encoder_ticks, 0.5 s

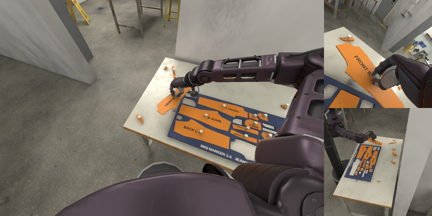R joints 102 55 -122 113 81 -30 10, 471 -132 889, 0 0 -100, 61 79 0, 6, tips 13 28 104, 20 46 105, 6 47 106, -8 35 51, -18 33 47. Torso joints 636. Base. Camera 119 -12 1343, 53 -7 -85, -14 -99 0
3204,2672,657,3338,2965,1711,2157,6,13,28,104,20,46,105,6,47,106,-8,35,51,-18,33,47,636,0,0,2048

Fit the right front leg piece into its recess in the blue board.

3221,3071,649,3578,2719,1572,2364,0,13,33,103,19,45,105,5,44,105,-8,35,51,-18,33,47,636,0,0,2048
